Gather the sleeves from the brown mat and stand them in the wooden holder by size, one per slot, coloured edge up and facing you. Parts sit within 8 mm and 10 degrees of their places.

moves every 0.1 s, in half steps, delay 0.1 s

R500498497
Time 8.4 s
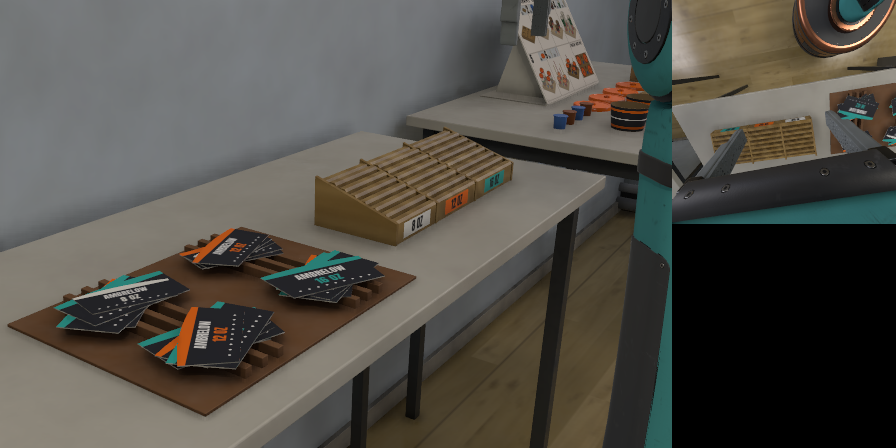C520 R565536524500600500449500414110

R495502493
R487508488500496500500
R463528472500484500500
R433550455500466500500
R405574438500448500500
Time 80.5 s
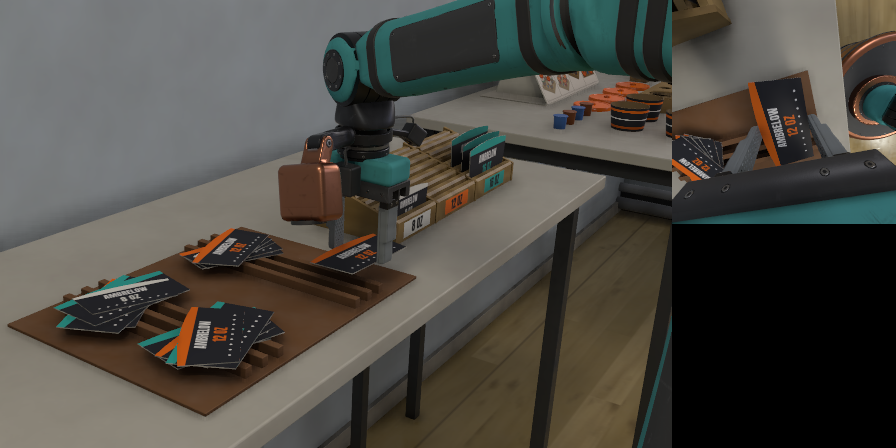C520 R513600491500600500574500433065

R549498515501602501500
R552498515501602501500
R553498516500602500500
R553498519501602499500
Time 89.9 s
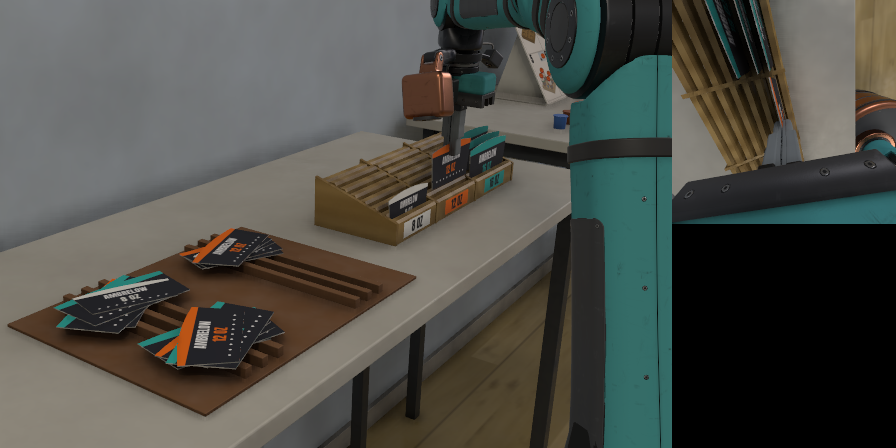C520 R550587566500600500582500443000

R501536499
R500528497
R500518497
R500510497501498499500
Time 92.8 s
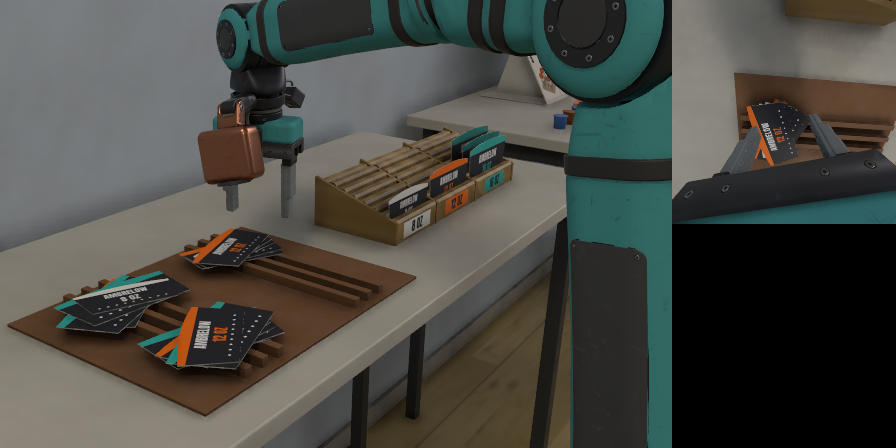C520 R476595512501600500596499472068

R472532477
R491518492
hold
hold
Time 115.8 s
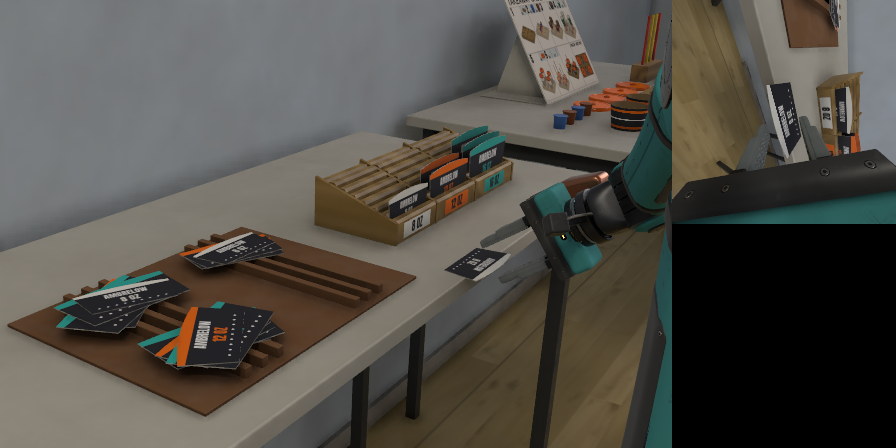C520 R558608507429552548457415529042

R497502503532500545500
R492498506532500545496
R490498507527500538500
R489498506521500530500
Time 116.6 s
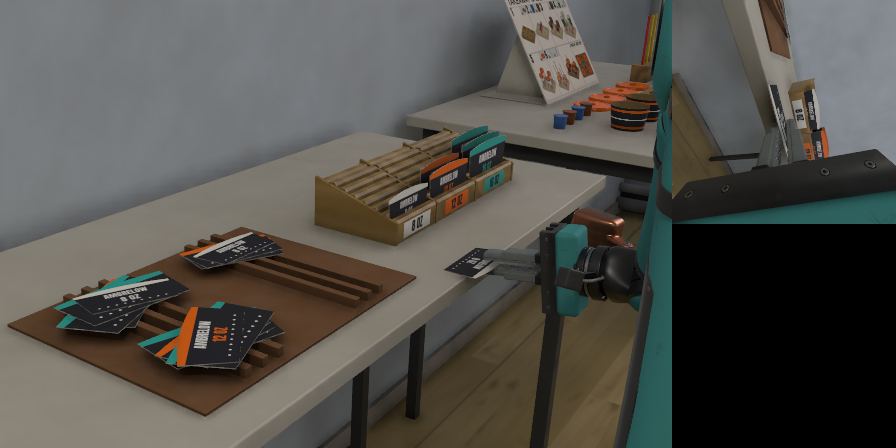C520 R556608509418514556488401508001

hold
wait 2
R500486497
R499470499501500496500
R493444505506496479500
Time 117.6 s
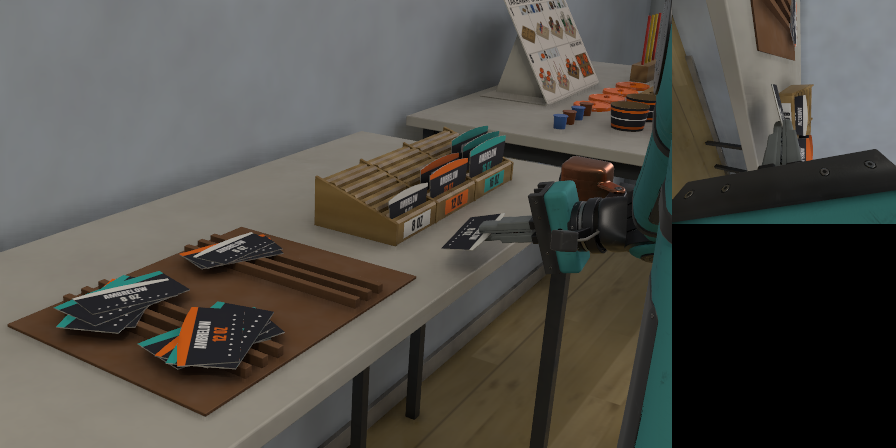C520 R554597511420530553464407499000

R481452526542462416500
R480456528542456419500
R479458529539452422500
R476462529536446422500
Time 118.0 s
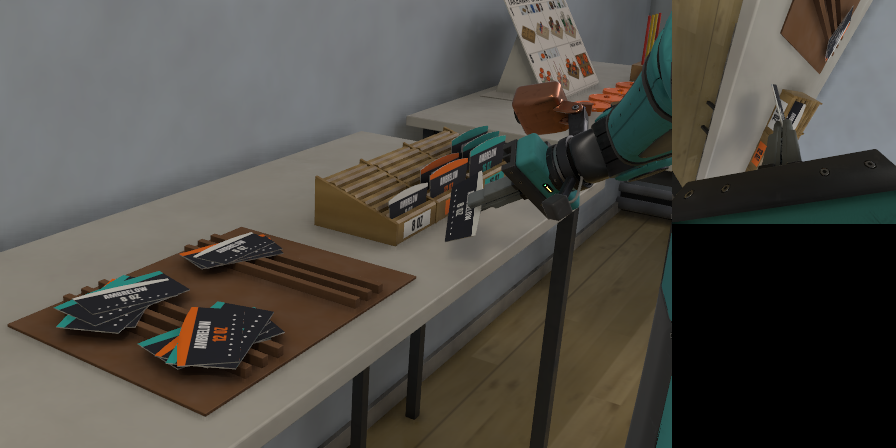C520 R550589516430555546429437468000

R473464532534442425500
R472466534531438428500
R470468535525434431500
R470470535521428433500
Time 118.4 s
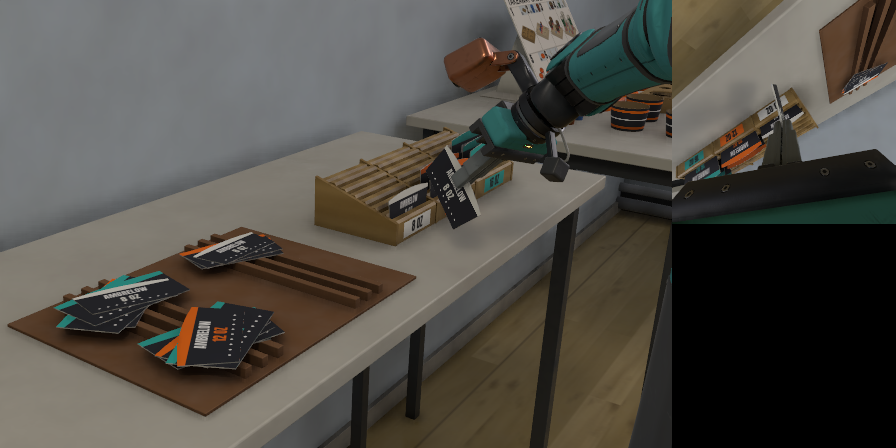C520 R546584521445575537428479434000

R469472537518424436500
R468474538513422439500
R466478537510420442500
R468480535505416445500
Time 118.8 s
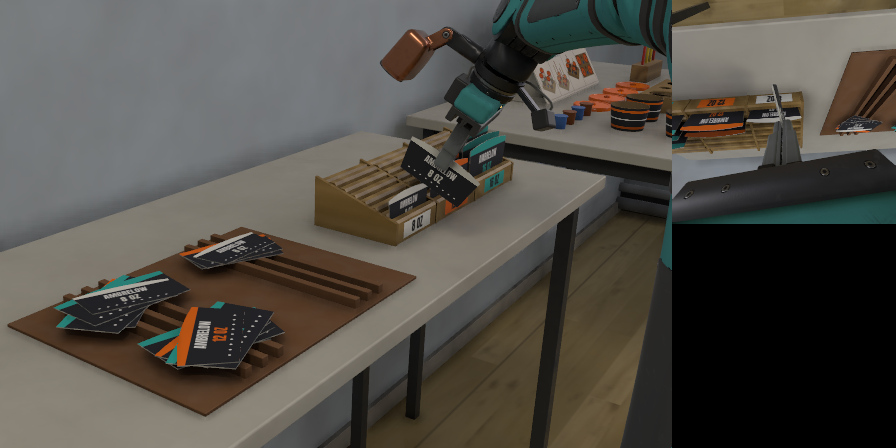C520 R540580528463589525461509408000

R468484535501414446500
R469486534496412451500
R469490534492410455500
R472492531491408462500
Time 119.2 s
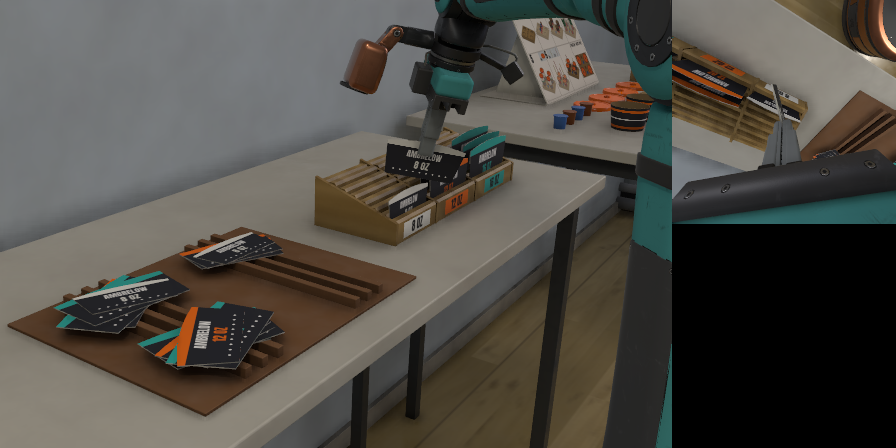C520 R535577534483598512514514402000

R473494529489404468500
R474498528492404476500
R476504527495406485500
R481514521497430492500
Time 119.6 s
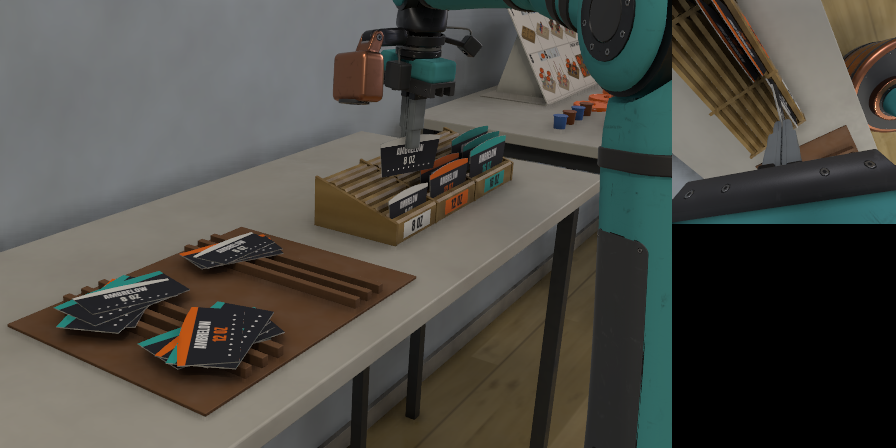C520 R530577540498600501571502429000

R488520513498458496500
hold
R499508501
hold
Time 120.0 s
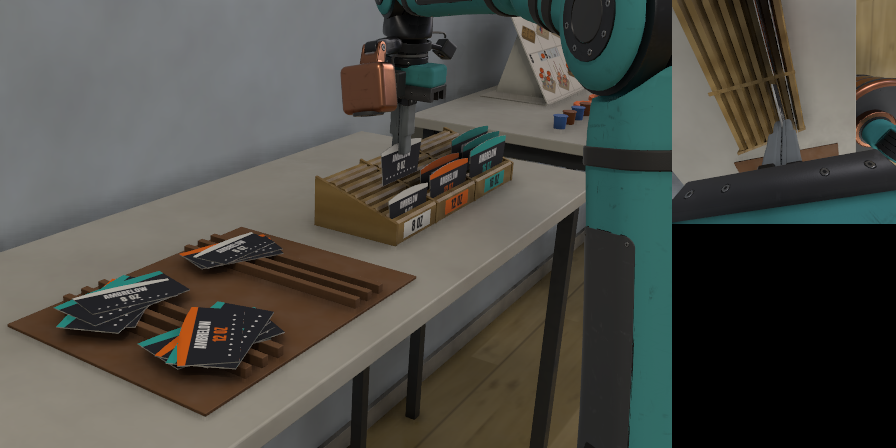C520 R528580542500600500582500443000

hold
hold
R500512497
R500526497
R500536497
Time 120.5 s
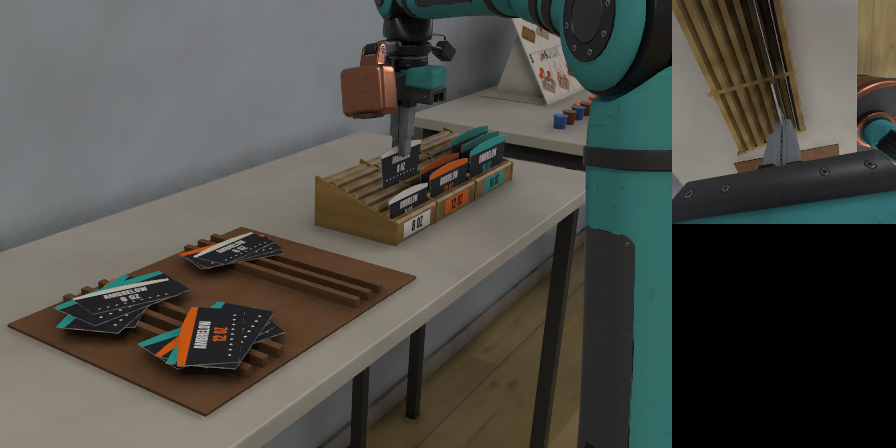C520 R528581542500600500582500443000

R500536497
R500534497
R501536496
R501538499
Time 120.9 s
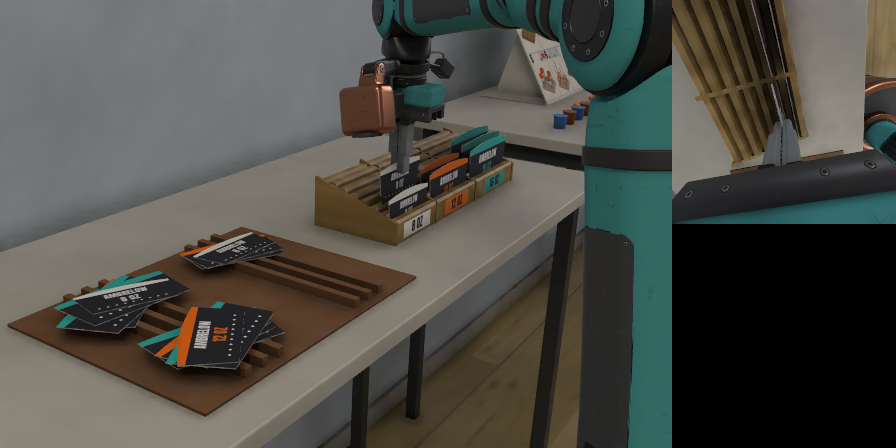C520 R528588542500600500582500443000

R501538499
R501530499
R500520497
hold
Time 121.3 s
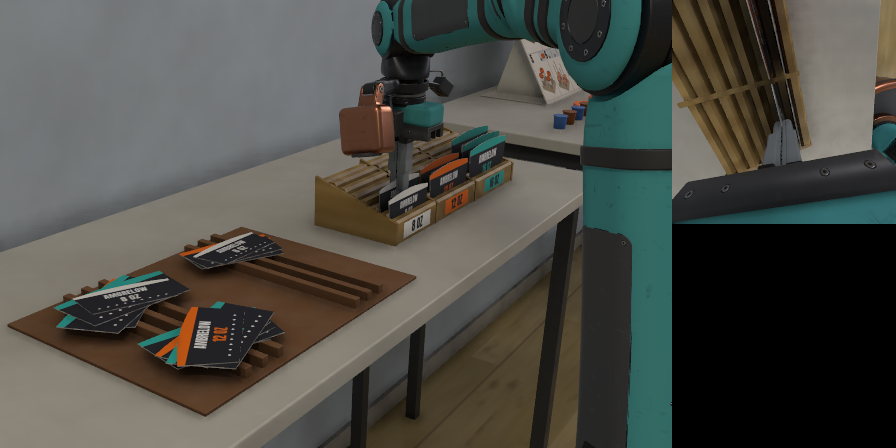C520 R528594542500600500582500443000

R500502497500500500510
hold
hold
hold
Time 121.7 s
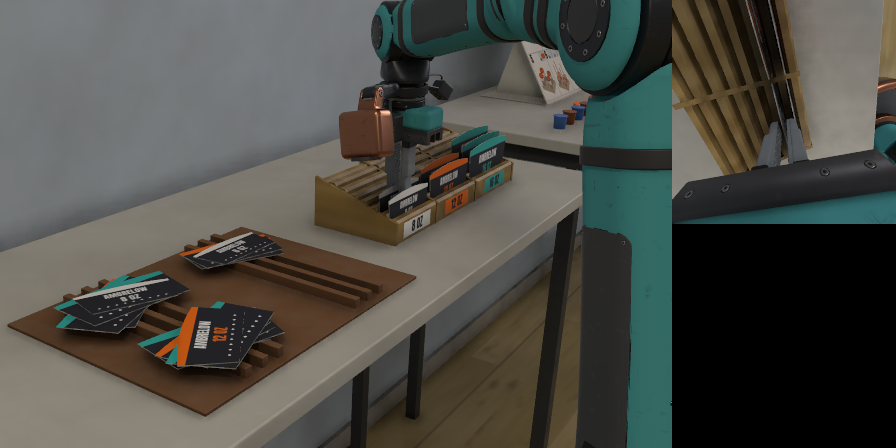C520 R528595542500600500582500443010

hold
hold
R501484496
R497472494
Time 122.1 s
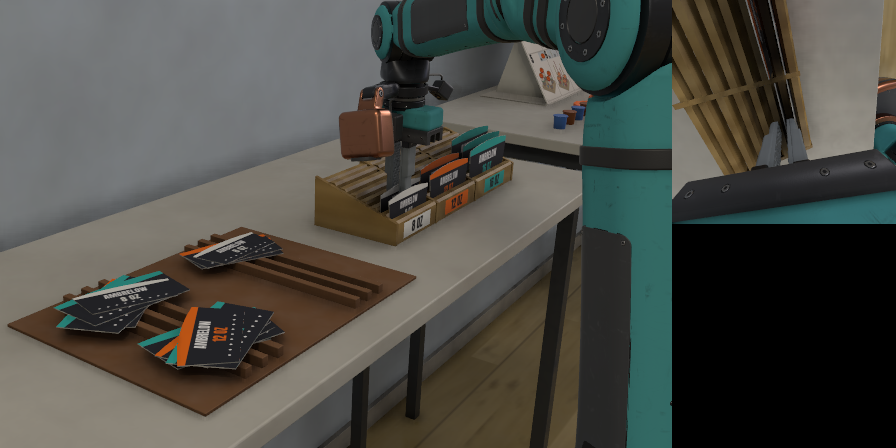C520 R528595542500600500582500443010

R478452483
R453444468
R414456446
R387480428
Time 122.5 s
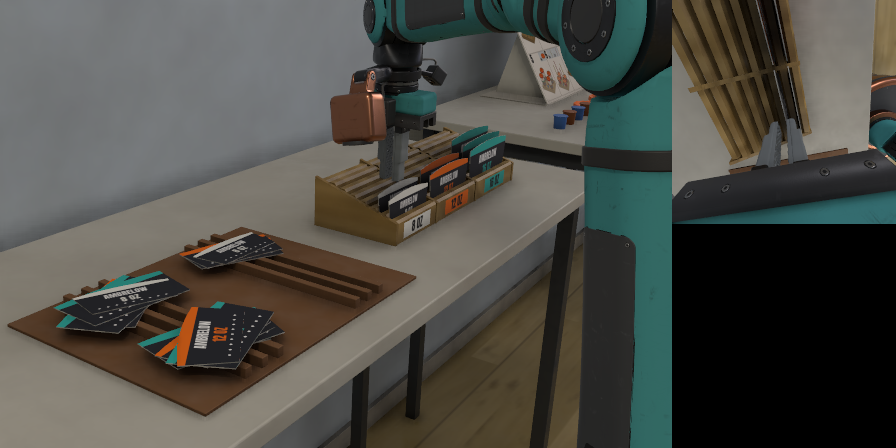C520 R523588539500600500582500443010

R368504417
R362518414500500500521
R362524411
R362530411500500503526
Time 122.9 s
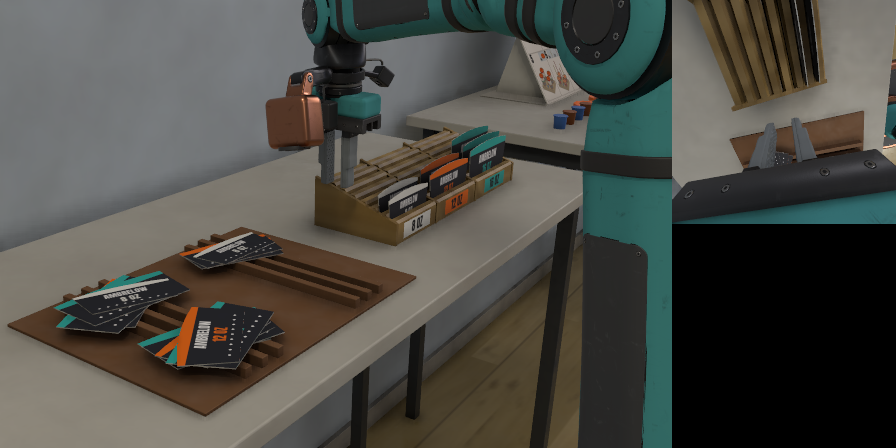C520 R499589525501600500582499443031

R365536414
R372540418500500503511
R391544430
R416544444
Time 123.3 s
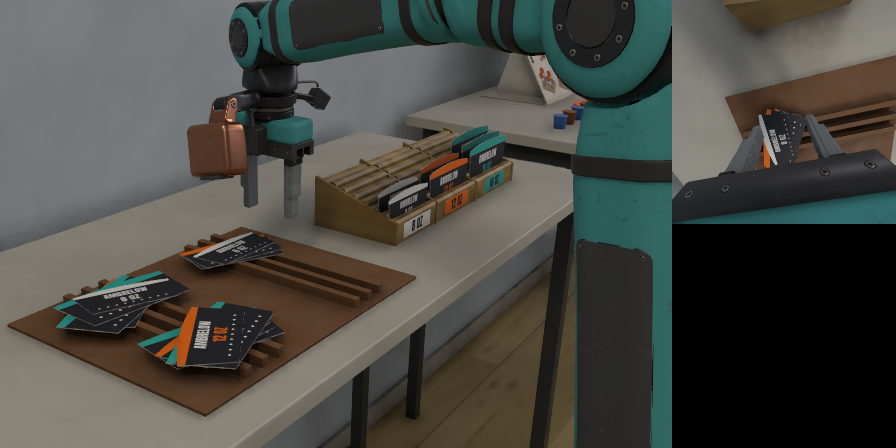C520 R480595513501600501582500443059

R448538465
R474530481
hold
hold
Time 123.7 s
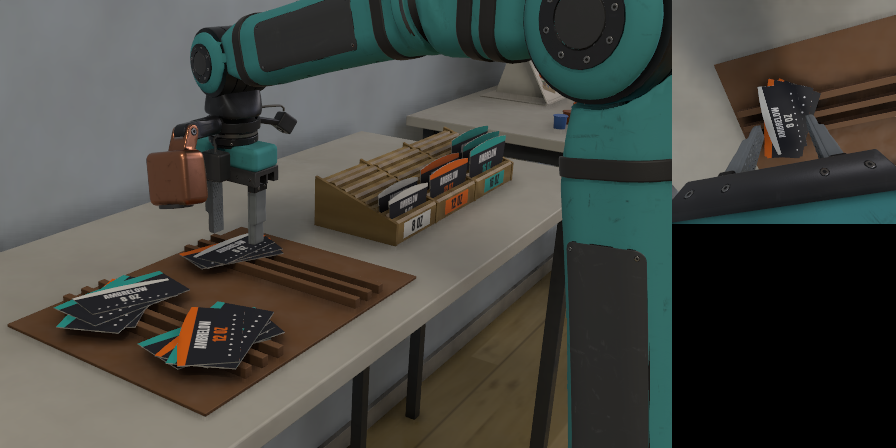C520 R471602507500600501582500443059

R501500499
hold
hold
R500508497
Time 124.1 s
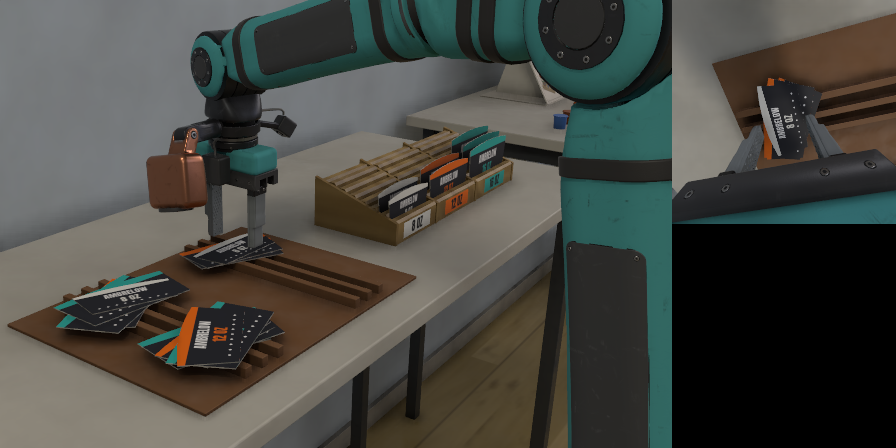C520 R471602507500600500582500443059

R500516497
R500518497
R501512499
R501506499
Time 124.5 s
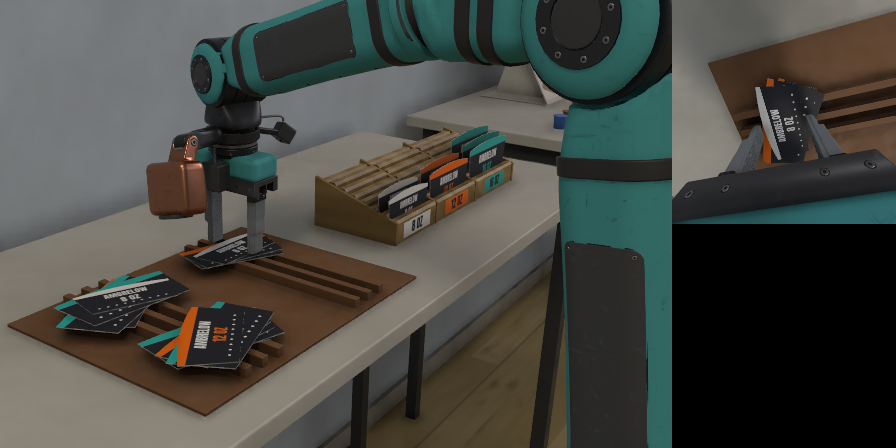C520 R471605507500600500582500443059

hold
hold
R501498499500502500492
hold
hold
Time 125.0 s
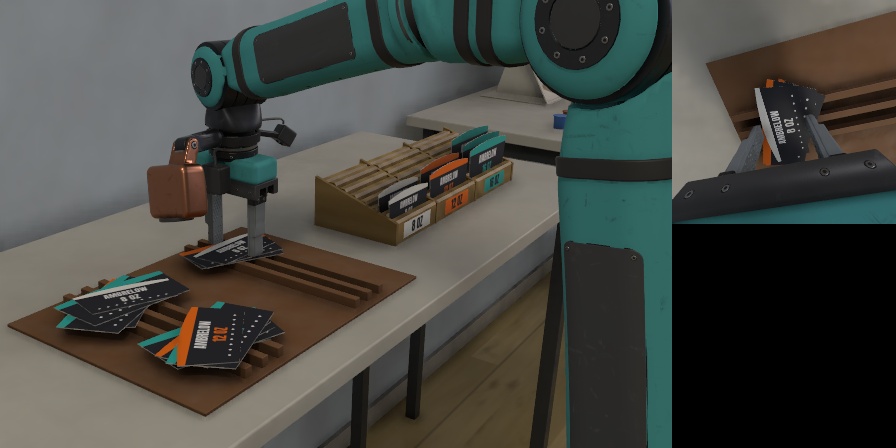C520 R471605507500600500582500443059

hold
R500498497
R500498497500498500492
hold
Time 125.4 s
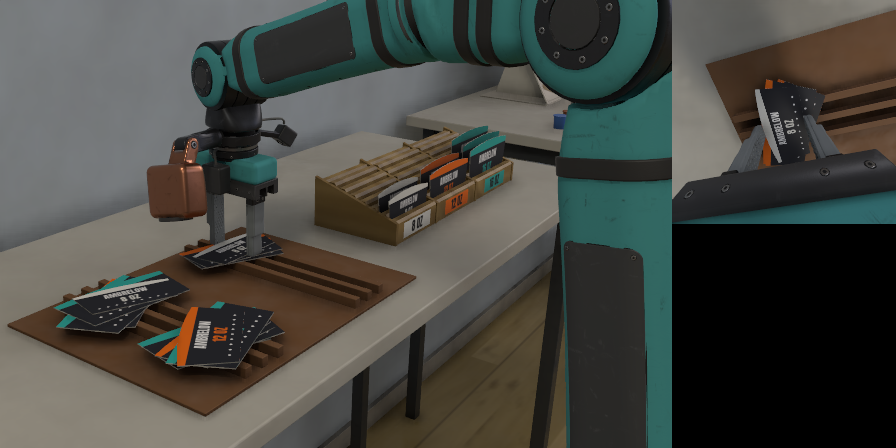C520 R471605507500600500582500442055

hold
hold
hold
R501490499
R506482497500504500500
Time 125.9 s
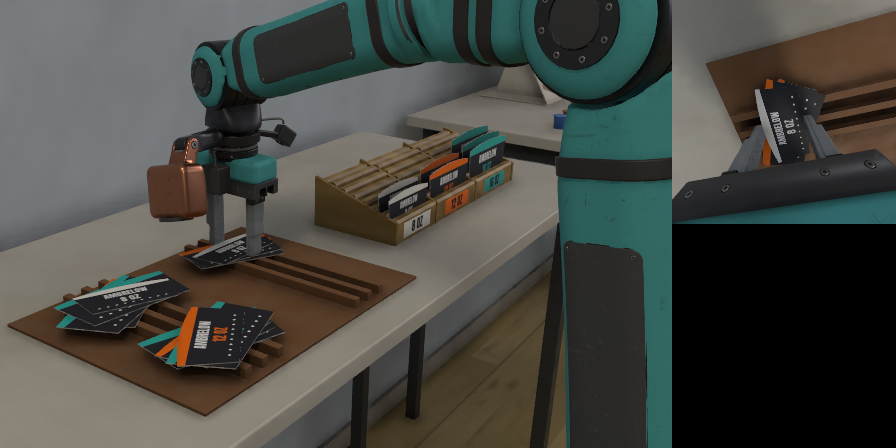C520 R471605507500600500582500443055

R527470492500514500500
R550466487500530500500
R573470483500556500500
R583478481500580500500
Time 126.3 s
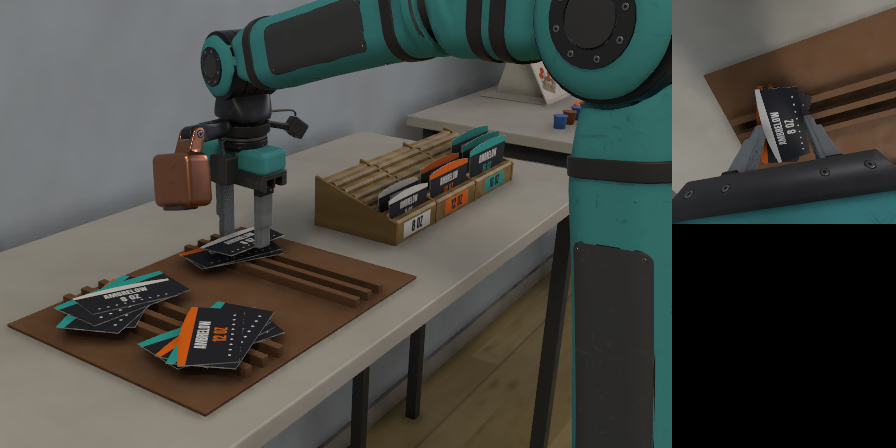C520 R476601506500600500576500435055

R584488479500598500500
R584492479501604499500
R587494479501606499500
R591496478501606499500
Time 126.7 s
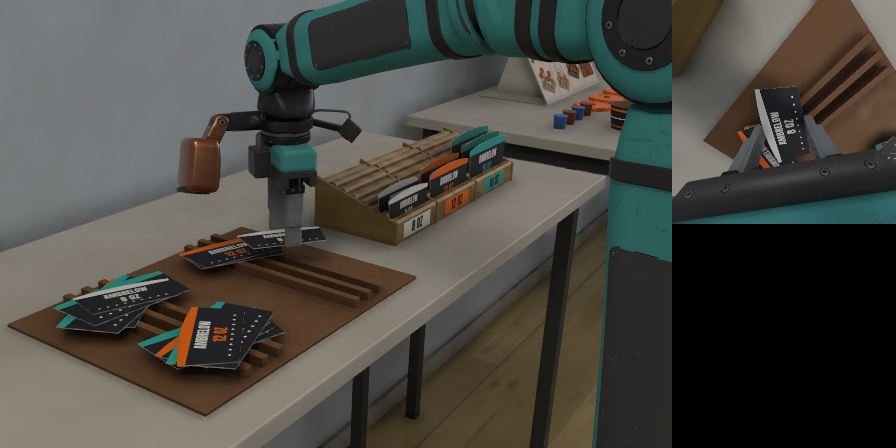C520 R489599503500600500530500405055

R595498479500608500500
R600500483500608500500
R603500489501608499500
R604502493501606499500
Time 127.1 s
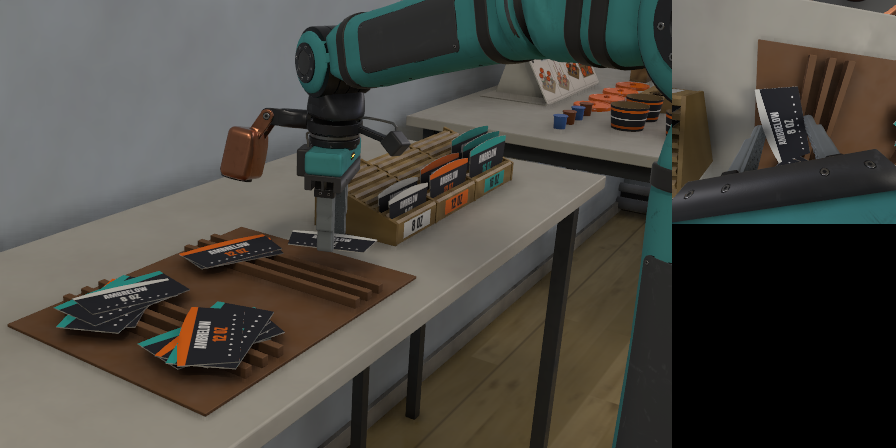C520 R507600500499600499461499408055

R608502498501606499500
R608504504501608499500
R605504510501608499500
R603506515501608499500
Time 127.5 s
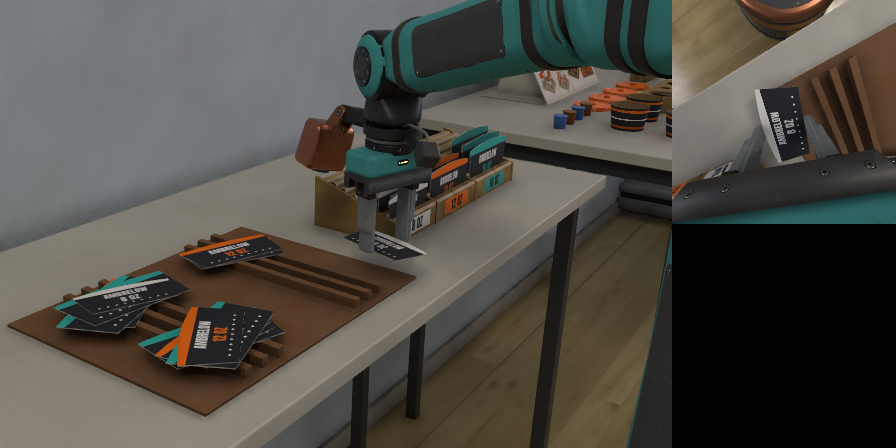C520 R523600500499600500419499442055

R599508520501608499500
R594510524500608497500
R589510530500608497500
R585512535500604497500
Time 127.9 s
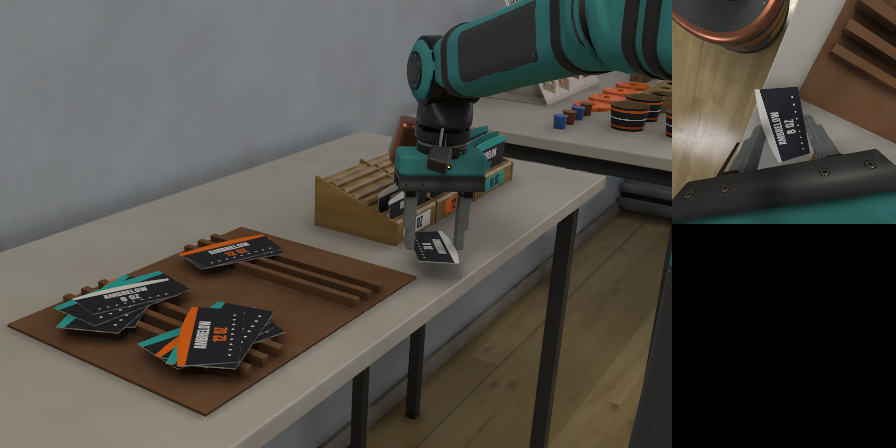C520 R539602504499600500400499501055

R584516542501594499500
R580522543501576499500
R564526537501550499500
R545528528
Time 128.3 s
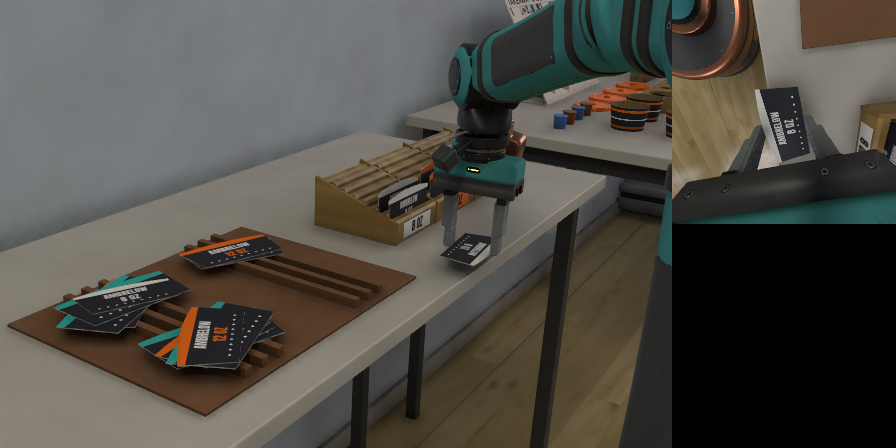C520 R553605511499600500414500551055

R525524515
R510518507
hold
R501502499500500500510
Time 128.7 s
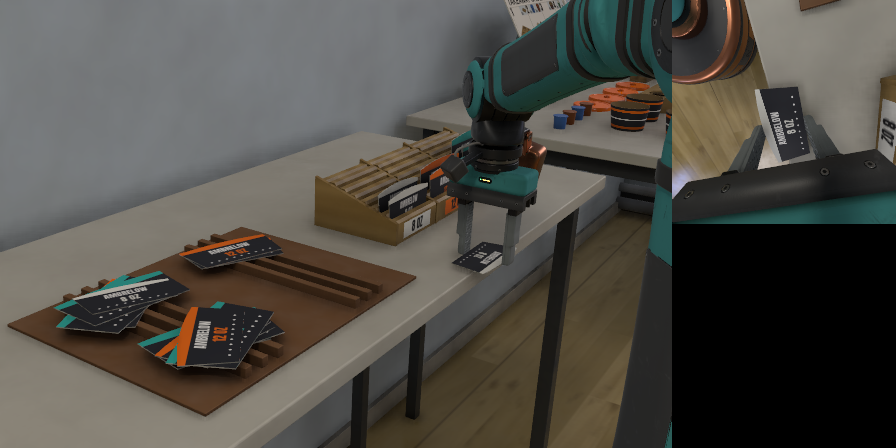C520 R557610514500600500418500557055

hold
hold
hold
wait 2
R500492497506500508500
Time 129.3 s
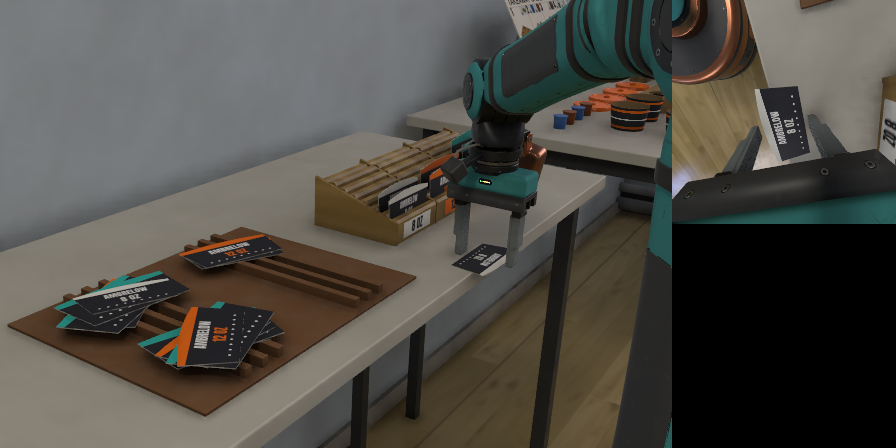C520 R557610514500600500418500557065

R501488496512500516500
R504484496520500529500
R506484497526500537500
R508486497529500543500
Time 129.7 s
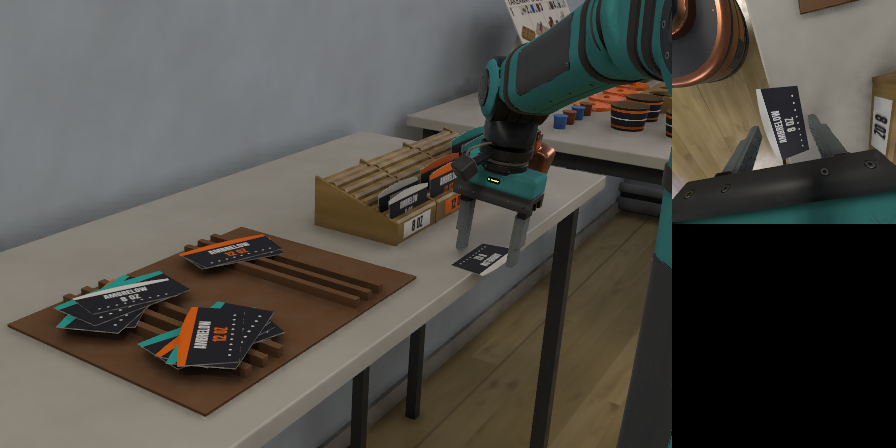C520 R557608514490599507418488556065

R510488495532500545500
R512492492532500545500
R512496492532500545495
R514498491532500545500
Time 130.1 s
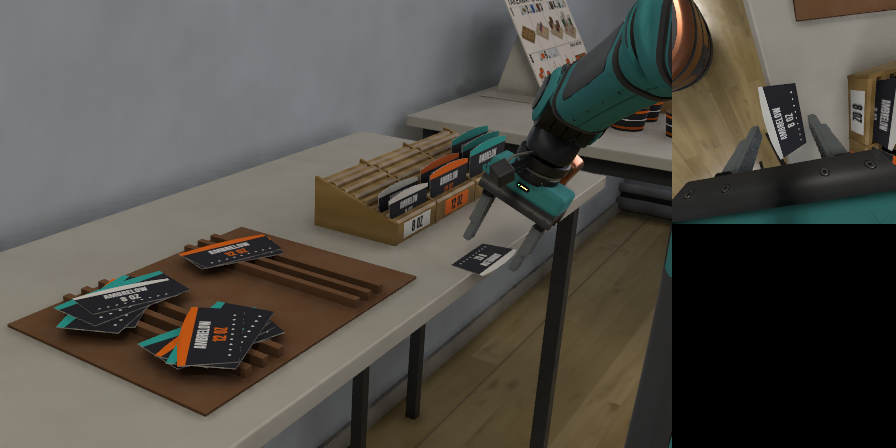C520 R559607513465591523425458551065

R514498491532500545493
R512498490532500545500
R511500491532500545495
R507502493532502545500
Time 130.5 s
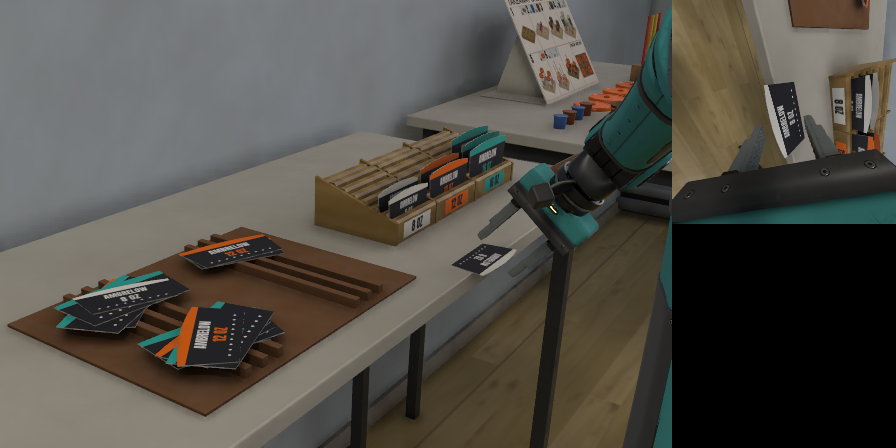C520 R561607512441570539442429539049

R505502494532502545493
R503502497532502545500
R501502499532500545492
R497502503532500545500
